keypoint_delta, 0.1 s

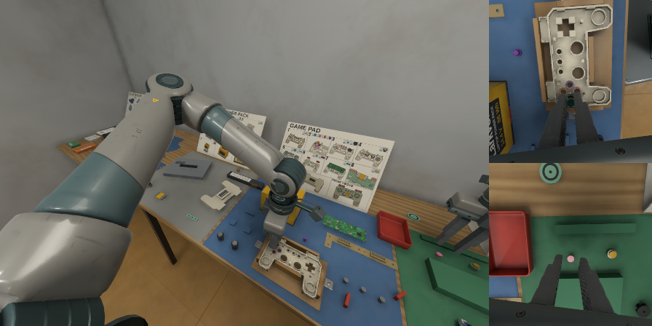R 622 483 272, -1 100 0, 75 1 -66, 28. L 92 489 284, 0 100 1, -44 1 -90, 12. Base. Camera 546, 0 56 83, 100 0 0

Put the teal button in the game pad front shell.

R500500500 L500502500502500503498500495 B500500500
